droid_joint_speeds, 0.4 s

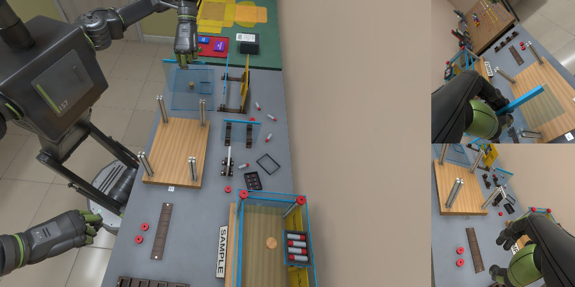R joints 61 85 -46 109 120 -73 -42, 390 -322 312, 3 8 -100, 42 90 9, 32, tips 16 23 124, 24 71 126, 6 70 125, -10 40 66, -21 39 60. L joints 81 78 -54 117 119 -83 -29, 356 265 362, 1 1 -100, -30 95 0, 0, tips 15 -36 123, 23 -49 125, 5 -49 124, -10 -42 56, -22 -42 51. Torso joints 452. Base. Camera 711 -321 892, -20 52 -83, 92 39 3

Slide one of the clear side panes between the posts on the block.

[0.00, 0.00, 0.00, 0.00, 0.00, 0.00, 0.00, 0.66, 0.000, 0.000, 0.000, 0.000, 0.000, 0.000, 0.000, 0.000, 0.000, 0.000, 0.000, 0.000, 0.000, 0.000, 0.000, -0.07, 0.15, 0.01, 0.25, 0.03, 0.14, 0.06, 1.00, 0.000, 0.000, 0.000, 0.000, 0.000, 0.000, 0.000, 0.000, 0.000, 0.000, 0.000, 0.000, 0.000, 0.000, 0.000, 0.000, 0.000, 0.000, 0.000]
